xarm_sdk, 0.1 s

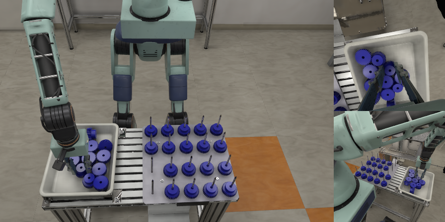R 508 -239 42, -1 -1 -100, 9 -100 1, 33. Base. Camera 958 -6 871, -64 6 -76, 5 100 4
arm.set_servo_cartesian([508.3, -239.1, 41.6, 179.6, 0.3, 5.4])
arm.set_gripper_position(205)
base.move(0.0, 0.0, 0.0)

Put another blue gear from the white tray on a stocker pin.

arm.set_servo_cartesian([509.7, -240.0, 41.5, 179.5, 0.3, 5.4])
arm.set_gripper_position(148)
base.move(0.0, -0.2, 0.0)
